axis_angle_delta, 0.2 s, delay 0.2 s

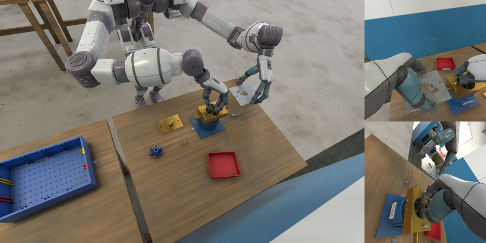R 853 35 161, 33 -10 -94, 45 89 6, 12, tips 21 40 152, 33 72 154, 9 71 154. L 866 208 210, -2 -42 -91, -100 5 -1, 107, tips 20 4 153, 34 -124 155, 9 -123 155. Base. Camera 1182 -387 823, -41 32 -85, 47 88 10

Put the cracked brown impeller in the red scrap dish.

right position: 0.1 -0.1 1.7; rotation: -0.75 -0.34 -0.57 0.2; gripper: 0.0; thumb: 0.3 2.7 -1.0; index: -0.2 -1.3 -0.5; middle: -0.1 -1.4 -0.7
left position: 0.0 0.0 0.1; gripper: 9.2; thumb: 0.2 -2.8 0.2; index: -0.1 1.4 0.3; middle: 0.0 1.6 0.0
base: 0.0 0.0 0.0
